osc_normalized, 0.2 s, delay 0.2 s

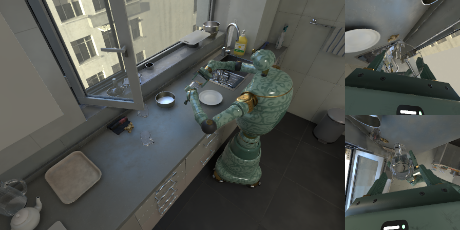R 489 164 236, 2 94 -35, -87 -15 -47, 87. L 501 243 201, 58 -70 -43, 73 21 65, 78. Base. Camera -216 1241 1137, 48 -52 -71, -75 -66 -3

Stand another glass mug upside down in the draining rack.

[0.002, 0.057, -0.021, 0.000, 0.000, 0.000, -0.59, 0.000, 0.000, 0.000, 0.000, 0.000, 0.000, -0.23, 0.000, 0.000, 0.000]
